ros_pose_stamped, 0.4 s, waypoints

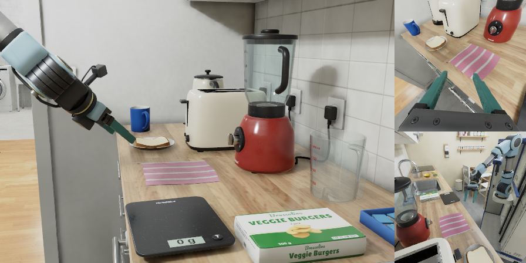R 564 -394 128, 79 2 -61, -11 -98 -18, 63. Camera -129 -1054 338, 83 52 -21, 54 -84 1
pose: {position: {x: 0.5644, y: -0.3939, z: 0.1276}, orientation: {x: -0.894, y: 0.088, z: -0.436, w: 0.055}}
gripper: {position: 0.0630}

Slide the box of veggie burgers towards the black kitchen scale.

pose: {position: {x: 0.5416, y: -0.4644, z: 0.0792}, orientation: {x: -0.909, y: 0.195, z: -0.367, w: -0.032}}
